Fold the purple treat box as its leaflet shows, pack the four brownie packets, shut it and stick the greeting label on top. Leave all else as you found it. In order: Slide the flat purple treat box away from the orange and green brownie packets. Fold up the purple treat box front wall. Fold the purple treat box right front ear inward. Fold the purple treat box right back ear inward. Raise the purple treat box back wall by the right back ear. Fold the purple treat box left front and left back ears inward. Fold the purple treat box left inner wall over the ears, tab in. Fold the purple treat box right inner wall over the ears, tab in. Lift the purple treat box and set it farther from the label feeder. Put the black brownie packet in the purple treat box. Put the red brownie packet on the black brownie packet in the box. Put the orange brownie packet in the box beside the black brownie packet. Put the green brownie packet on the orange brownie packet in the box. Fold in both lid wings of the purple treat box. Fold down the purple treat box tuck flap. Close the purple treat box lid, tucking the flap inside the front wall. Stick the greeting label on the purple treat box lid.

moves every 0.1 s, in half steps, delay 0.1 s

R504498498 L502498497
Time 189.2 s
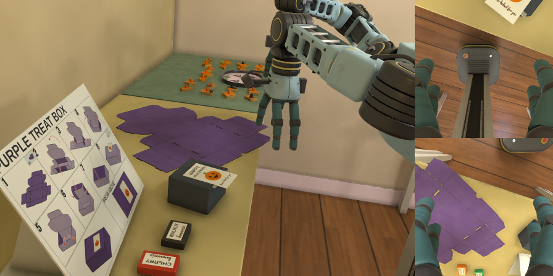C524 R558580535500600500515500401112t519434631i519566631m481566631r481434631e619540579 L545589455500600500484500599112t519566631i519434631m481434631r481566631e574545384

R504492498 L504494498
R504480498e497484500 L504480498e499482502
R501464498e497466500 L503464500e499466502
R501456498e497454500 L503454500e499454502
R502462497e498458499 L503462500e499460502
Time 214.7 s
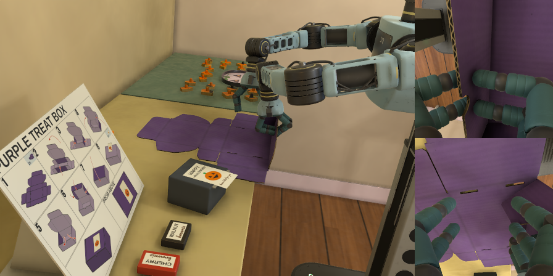C524 R547625593496597474592493462063t519460631i519540632m481541631r481460631e610565653 L566636559521598496404521518000t519497604i519482608m481483608r481497602e566569487

R460482545475586480500
R459482542475586480500 Li500516485m500516484r500492496
R459484542475586480500
R459484542475586480500
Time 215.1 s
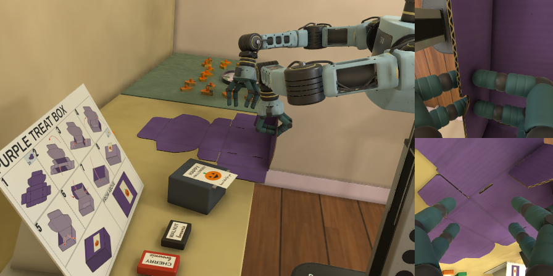C524 R540622600492593463564476427063t519460631i519540632m481540631r481460631e612566654 L566636559521598496404521518000t519497604i519482608m481483608r481497602e566569487

R459484542475588480500
R461484540475588480500 L504506498501500506500
R461486540474586482500e511494509 L508510496504500518500e496490492
R464504536474578482500 L512514494505500532500t500496499r500493497
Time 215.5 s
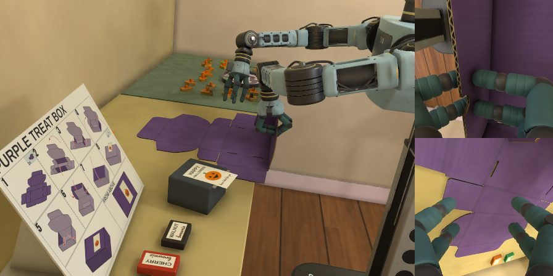C524 R533619607483588456520460411063t519460631i519540632m481540631r481460631e615566656 L566636559519598496404520518000t519497604i519482608m481483608r481497602e566569487

R472536529474562487500 L514516496507500539500
R480568520476544491500 L514518496507500539500
R490590510480524497500 L511516496507500536500
R493582489484510500500 L510514497506500528500
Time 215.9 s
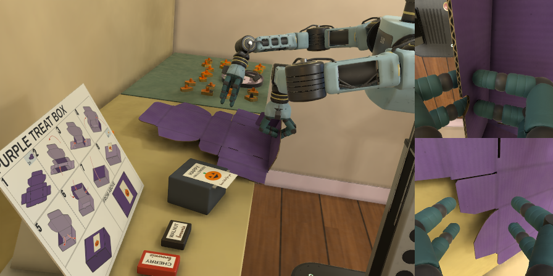C524 R528625611474583451487447416063t519460631i519540632m481540631r481460631e616568657 L567638559499600500402499519000t519497604i519482608m481483608r481497602e565567484

R493554461
R492518445 L504508498
R494486447
R494466452503500500500 L500502497499500494500
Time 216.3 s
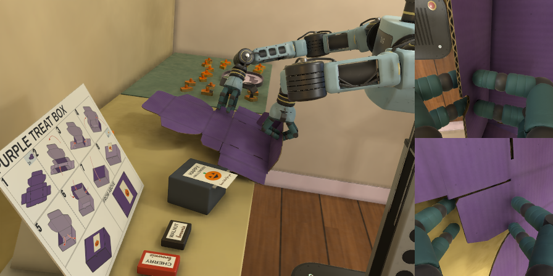C524 R527634606473580447485442420063t519460631i519540632m481540631r481460631e615573654 L568639559489599502402489519000t519497604i519482608m481483608r481497602e565567484

R492452448506500499500 L496498499496500482500
R491452434512500497500 L491492498495500468500
R488460422521500496500 L488490499492500458500
R487478410529500495500 L488490499493500457500
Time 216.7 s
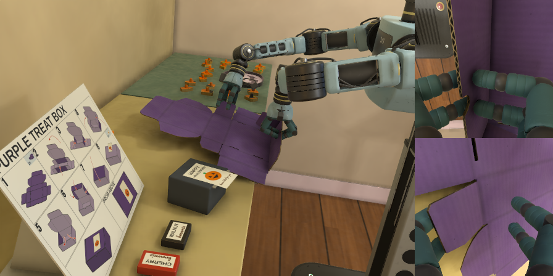C524 R525627598473583450485446417064t519460631i519540632m481540631r481460631e612571652 L567638559499600500402499519000t519497604i519482608m481483608r481497602e565567484

R484502401538500494500 L490490500494500459500
R484522401542500492500t500502501 L493492499496500469500
R487538413541500494500t500503501
R491546434535500494500t500504500i500496499m500495500r500505500
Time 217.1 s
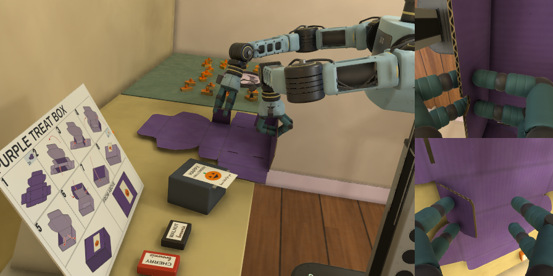C524 R523628584477592467483463409065t519458631i519540632m481540631r481460631e602567643 L566636559519598497404520518000t519497604i519482608m481483608r481497602e565568486

R493544454528502497500t500507499i500491499m500490499r500509499
R499520482513502500500t500507499i500490499m500489499r500511499
R505480517489502504500t500499500i500503500m500504500r500497500
R511442547469498506500 Lt500496500i500516484r500493498
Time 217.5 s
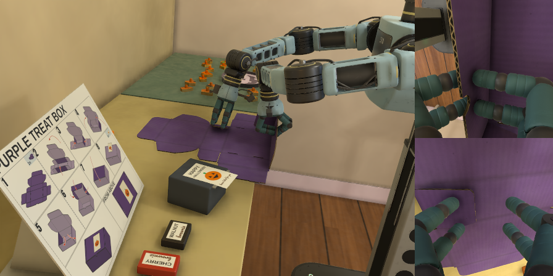C524 R521633577479596480482476404052t519464631i519532631m481531630r481468631e594567632 L566636559521598496404521518000t519497604i519482608m481483608r481497603e565568487

R515420565456494511500t500495500
R510424561457482519500t500497500
R501442547467466532500t500499500m500501500
R495464529477450543500t500501500
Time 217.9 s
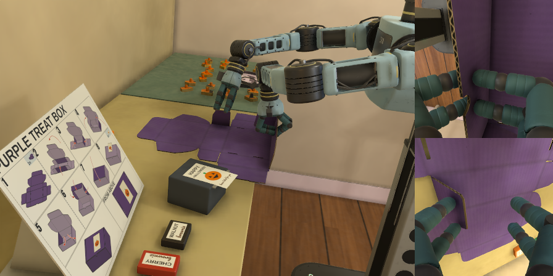C524 R523622586474588460489456411063t519459631i519539631m481539631r481461631e602567644 L566636559521598496404521518000t519497604i519482608m481483608r481497603e565568487

R492480517484442549500
R489488511488440551500
R487490510489440553500
R487492510491440554500
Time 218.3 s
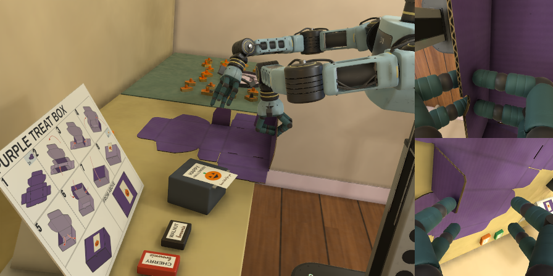C524 R521619588468575443528450418063t519460631i519539631m481539631r481461631e609570650 L566636559521598496404521518000t519497604i519482608m481483608r481497603e565568487

R487492510491438554500
R488492509491438554500
R487492507491438554500
R489492504493450545500
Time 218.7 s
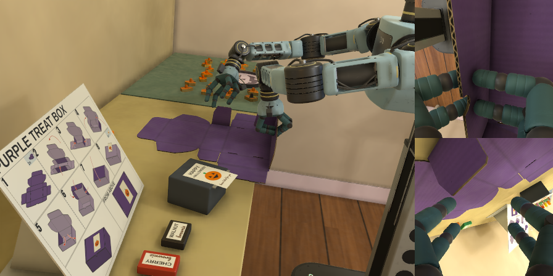C524 R519617590470563428566460437063t519460631i519539631m481539631r481461631e610576649 L566636559521598496404521518000t519497604i519482608m481483608r481497603e565568487

R493496502494468531500
hold
hold
R503498500
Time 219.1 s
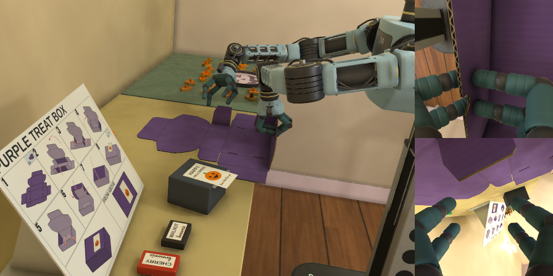C524 R518617591474556421582471451063t519460631i519539631m481539631r481461631e608579645 L566636559521598496404521518000t519497604i519482608m481483608r481497603e565568487

hold
hold
Lt500497500i500516483m500516483
hold
R503500500
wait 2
R501508496491504505500 L500504500
R499518492481510511500 L496504502498498499500
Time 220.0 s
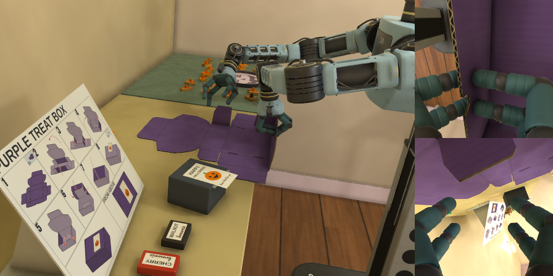C524 R518617591473556421582471451063t519460631i519539631m481539631r481461631e608579645 L566636559521598496404521518000t519497604i519482608m481483608r481497603e565568487

R497528488473514515500 L493504502
R496534489472516516500 L493504502498496499500
R499546492484510508500
R504554495498502499500 L499504502
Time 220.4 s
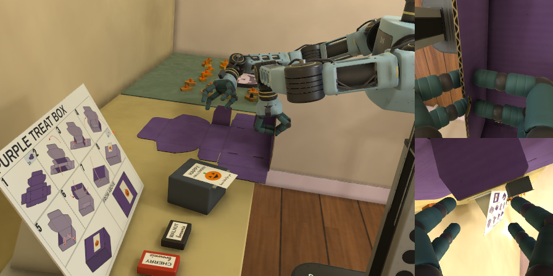C524 R517621589464543417581470450063t519460631i519539631m481539631r481461631e611584644 L565636559521598496404522517000t519497604i519483607m481483607r481497603e565568487

R515548494
R523536493507498495500
R531518494
R532500495499502502500
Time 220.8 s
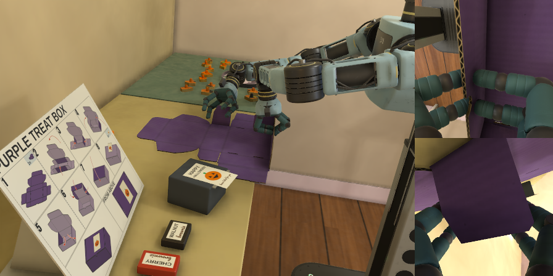C524 R519628588465544417581469449063t519460631i519539631m481539631r481461631e612588643 L564636560521598496404522516000t519497604i519483607m481483607r481497603e565568488

R535480494486506512500
R538464497472510519500
R547454496465510526500
R552452498461508527500
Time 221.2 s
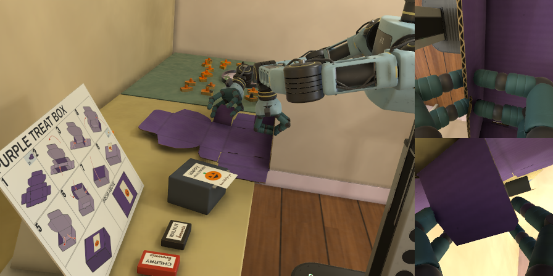C524 R523625588460535416581471449065t519458631i519539631m481539631r481461631e619590647 L564636560522598496404522517000t519497605i519483607m481483607r481496603e565568488

R558456497465500526500t500504501
R562464498468494521500
R567472496472486516500t500506501
R569480496474480513500t500506500 Li500515486r500495499
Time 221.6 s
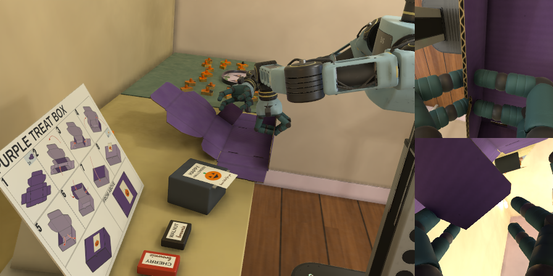C524 R532618587457514411585473454066t518458631i519539631m481539631r481461631e629595649 L565636560521598496404522517000t519497605i519483607m481482607r481496603e565568488

R572488496480476512500t500506500
R574498497486472512500
R572508496491468511500
R569516493496468512500t501504500
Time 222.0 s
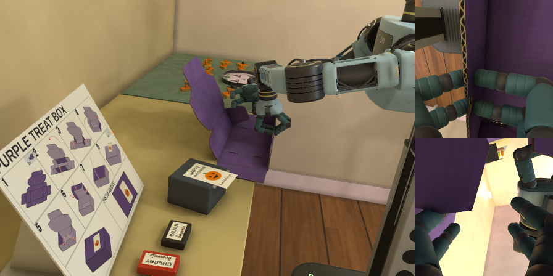C524 R543616587468502405592476468062t518461631i519539631m481539631r481461631e635597649 L565636560521598496404522517000t519497605i519483607m481482607r481496603e565568488

R551516494498476509500
hold
Rt501501500
Rt500500499
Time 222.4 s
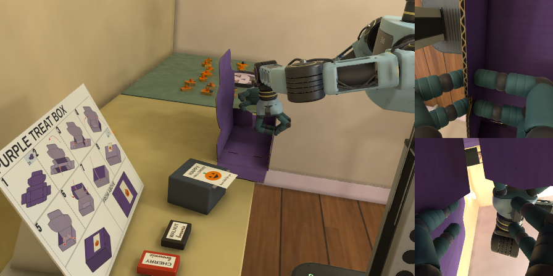C524 R551617586479500402596481480060t519464631i519539631m481539631r481461631e636598649 L565636560521598496404522517000t519497605i519483607m481482607r481496603e565568488

Rt500499499
R501502498t500498500
Rt500506500i500495500m500495500r500505500
R503506500500500503500t500505500
R504510498501502508500t500505500i500495500m500495500r500505500
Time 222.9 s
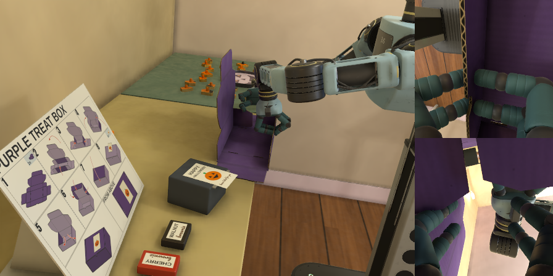C524 R551617586480500402596481480059t519463631i519539631m481539631r481461631e636598649 L565636560521598496404522517000t519497605i519484607m481482607r481496603e565568488

R507512498502502514500t500504500i500495500m500495500r500505500
R508516496504502518500i500495500m500495500r500505500
R508520496504500518500
R508522496504500518500t500511498i500484497m500484497r500516497
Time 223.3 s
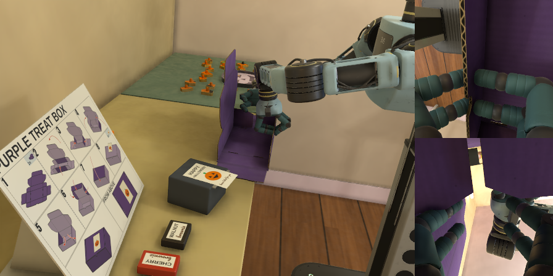C524 R552619586479500402597488479048t518469631i519533631m481533631r481467631e637599648 L565636560521598496404522517000t519497605i519484607m481482607r481496603e565568488

R505522497502500514500t500518495i500473492m500473492r500527492 Lt500496499i500514487r500494498
R501520498501500511500t501498500i500501500m500501500r500499500 L500504500500496500500
Rt501490502i500510502r500490502 L503504502500492500500
Rt501486504i500518504 L504504501501490498500
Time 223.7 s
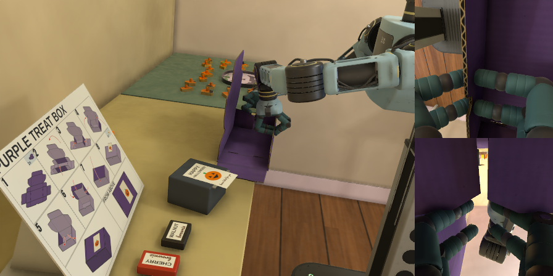C524 R553621586479500402598498479019t518480628i519515628m481515627r481485628e637600647 L565636560521598496404521517000t519497605i519484607m481482607r481496603e565568488

Rt501489502i500514502
Ri500512502 L503504502
Rt501493500i500510500
Ri500509500
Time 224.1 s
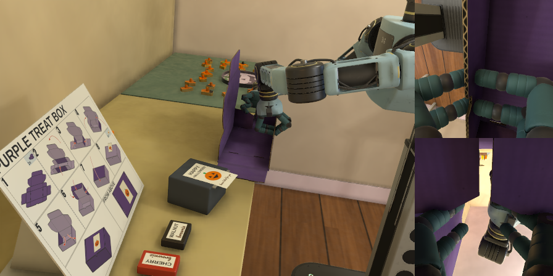C524 R552621586479501402598500479043t518470632i519529631m481529631r481471631e637600647 L565636560521598497403521514000t519498605i519484607m481482607r481496603e565568487

Rt501495500
Rt501496500i500506500 Lt500495498i500513488
Ri500504500
Rt501502500i500499500m500497500r500503500 Lt500496498i500511491m500514487r500495498
Rt501504499i500496499 Lt500498500i500505497m500506496r500498500
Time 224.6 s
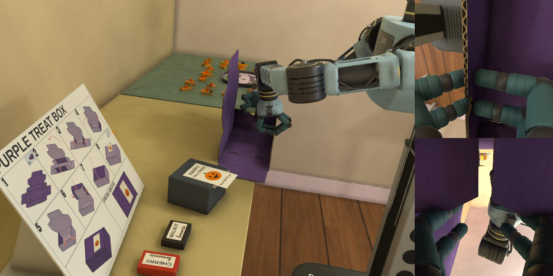C524 R552620586479501402598501479048t518468632i519533631m481529631r481471631e637600647 L565636560521598497403521514000t519498605i519484607m481482607r481496603e565568488

Rt500504499i500495499r500502500 L500502503t500501500i500499500m500499500r500501500
Rt500509498i500486497m500487497r500513497 L502500501t500503500i500497500m500497500r500503500
Rt500516495i500475492m500475492r500526491 L502496501t500505500i500495499m500496500r500505500
Rt501515495i500476492m500476491 L501464498499498502500t500520502i500486508m500485509r500523503
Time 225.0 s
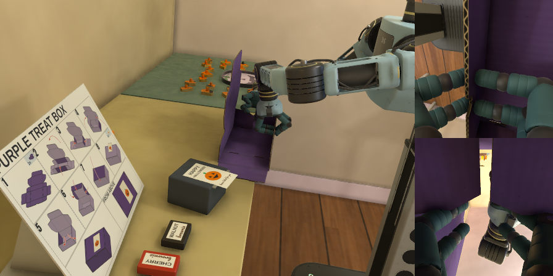C524 R552621586479501402598500479033t518476630i519526630m481525630r481475631e637600648 L565636560522598497403522513001t519499604i519482607m481480608r481497603e566569487

R500512500t501505499i500489497m500492498r500508498 L497428490t500526505i500482512m500482514r500527506
Rt501496502i500502502m500506503r500494503 L489414453501502508500t500519505i500490508m500489508r500523506
Rt500493502i500509504m500510504r500489504 L477424410502506517500t500511503i500500499m500500499r500513504
Rt500493502i500509504m500511504r500489504 L466446369504508524500t500504502i500506495m500508494
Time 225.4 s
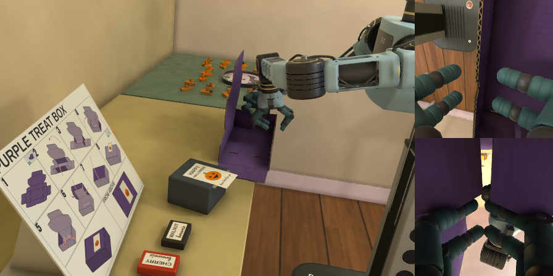C524 R552621586479501402598499479009t518485628i519510626m481509626r481492626e637600647 L565628559520598497403521513039t519523609i519468616m481465618r481520608e565565485

Rt500494502i500509503m500509503r500491503 L460464347505508527500i500505495m500508493
Rt501494502i500508502m500507502r500493502 L457476339503508525500
Ri500507501m500505501r500495501 L454484336501508521500r500501501
Rt501495501i500507501m500504501r500496501 L448492340500506516500
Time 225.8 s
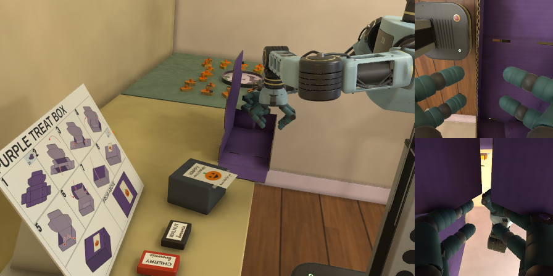C524 R552621586479501402598499479021t518480630i519517630m481520630r481480630e637600647 L559620537507600500402507517037t519527611i519473611m481473612r481526610e568559462

Rm500503500r500497500 L443500346
Rm500503500r500497500 L455504386
Rt500496500i500505501 L472504432
hold
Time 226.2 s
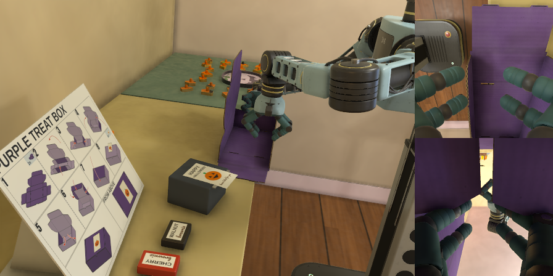C524 R552621586479501402598499479026t518478631i519520630m481524631r481476631e637600647 L550619513500600501402500520037t519527611i519473611m481474611r481526611e579557442

hold
hold
hold
Rr500499500
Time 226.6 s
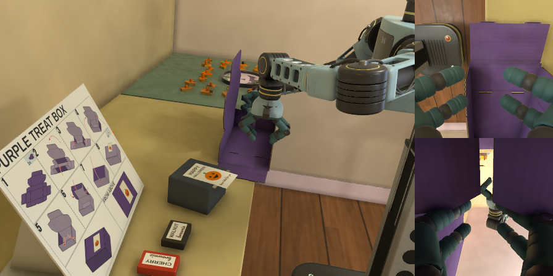C524 R552621586479501402598499479027t518478630i519521630m481525631r481475631e637600647 L549620510500600500402500520037t519527611i519473611m481474611r481526611e580557441

Rt501496501i500504501
L498502503
Rm500501500
hold
Ri500504500
hold
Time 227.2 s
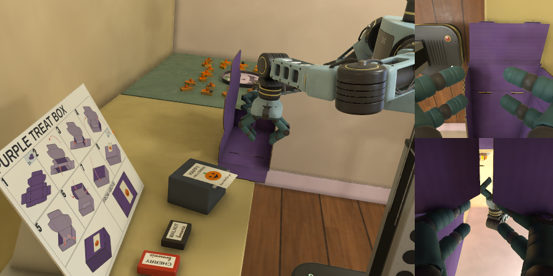C524 R552621586479501402598499479029t518477631i519522631m481526631r481474631e637600647 L548620510500600500402500520037t519527611i519473611m481474611r481526611e580557441

hold
Lt500502502i500498502m500497502r500502502
Lt500516511i500483511m500483511r500517511
Lt500536514i500458514m500457514r500542514
Lt500552505i500441503m500441503r500559503
Lt500550491i500449492m500448492r500551492
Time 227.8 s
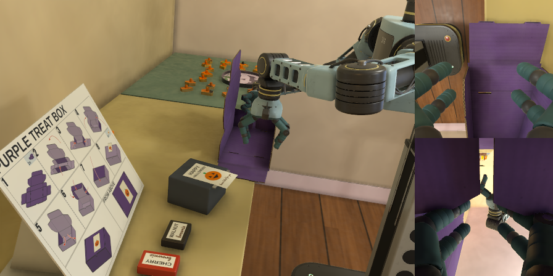C524 R552621586479501402598499479029t518477631i519522631m481526631r481474631e637600647 L548620510500600500402500520088t519552625i519448625m481448624r481552625e580557441

Lt500532488m500469488r500531488
Li500486491m500486491r500514491
Lt500507495
hold
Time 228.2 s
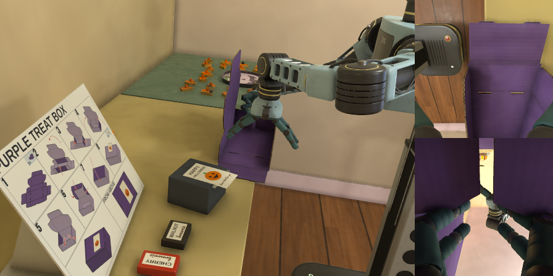C524 R552621586479501402598499479029t518477631i519522631m481526631r481474631e637600647 L548620510500600500402500520112t519592614i519407614m481407614r481593614e580557441

L489504504
L468514508
L449526516e475504531
L443532524
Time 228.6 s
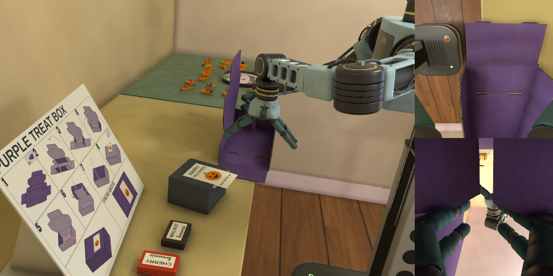C524 R552621586479501402598499479029t518477631i519522631m481526631r481474631e637600647 L546621510500600500402500520112t519594613i519405613m481405613r481594613e579557442

L452534536
L473530547
L490532548
L500536538
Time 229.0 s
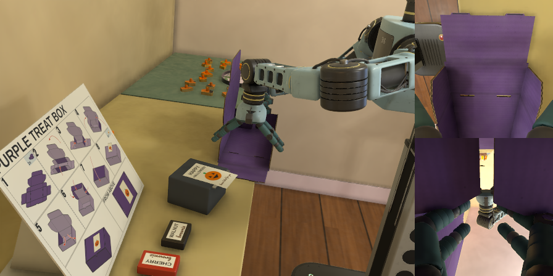C524 R552621586479501402598499479030t518477631i519523631m481526631r481474631e637600647 L539626516501600500402501520112t519594613i519405613m481405613r481594613e575559449

L501536521
L501526511
hold
hold
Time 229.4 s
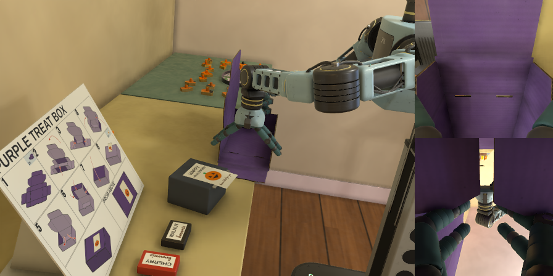C524 R552621586479501402598499479030t518477631i519522631m481526631r481474631e637600647 L539631520500600500402500520112t519594613i519405613m481405613r481594613e573561453

L500502500
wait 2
Lm500501500
Lt500488508i500512508m500513508r500488508
L499498502t500487509i500514509m500514509r500486509
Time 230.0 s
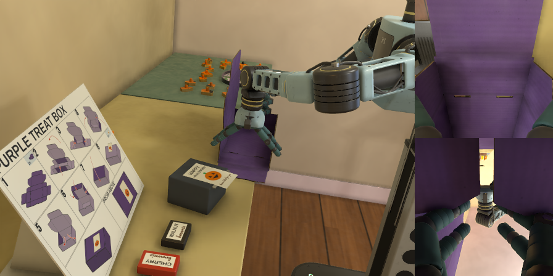C524 R552621586479501402598499479030t518477631i519522631m481526631r481474631e637600647 L539631520500600500402500520112t519594613i519406613m481406613r481594613e573561453

L499496502t500488507m500505504
L499496502t500489507i500510506m500494496r500502499
L500496500t500489507i500510507
L500496500t500487508i500512508
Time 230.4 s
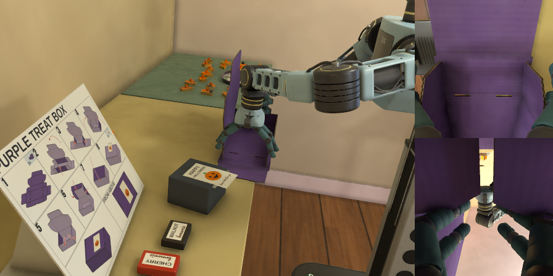C524 R552621586479501402598499479029t518477631i519522631m481526631r481474631e637600647 L539631520500600500402500520112t519578624i519421623m481411617r481587618e573561453

L500494500t500487506i500514507
Lt500488503i500515504r500501499
L499494502t500489501i500514502
Lt500490500i500512501r500501499
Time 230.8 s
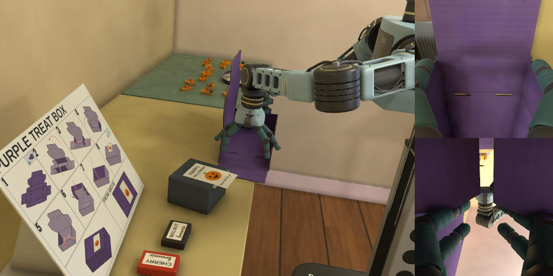C524 R552621586479501402598499479029t518477631i519522631m481526631r481474631e637600647 L539630519500600500402500520109t519562631i519437631m481409615r481590616e573561452

L500496503t500495502i500509503m500509507r500492506
Lt500497500i500503500m500504503r500496503
L502496501i500502499m500512507r500488507
Lt500496500i500506501m500504503r500496503
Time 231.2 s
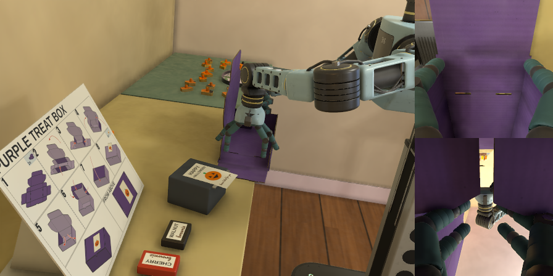C524 R552621586479501402598499479029t518477631i519522631m481526631r481474631e637600647 L539629520500600500402500520092t519554632i519446632m481413619r481586619e573561452

Li500506501r500497502
Lt500494501i500508501m500505503r500495503
L499500502t500496500
hold
